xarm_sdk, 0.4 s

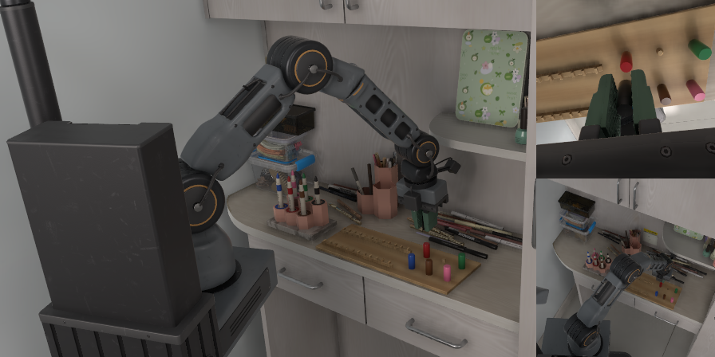R 452 -354 98, 13 -6 -99, -39 -92 0, 15. Base. Camera -865 -592 776, 84 39 -38, 37 -92 -11
arm.set_servo_cartesian([452.4, -354.1, 98.1, 179.7, -7.9, -23.0])
arm.set_gripper_position(132)
base.move(0.0, 0.0, 0.0)

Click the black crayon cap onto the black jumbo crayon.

arm.set_servo_cartesian([486.5, -265.1, 132.2, 179.9, -7.8, -22.9])
arm.set_gripper_position(0)
base.move(0.2, 0.0, 0.0)
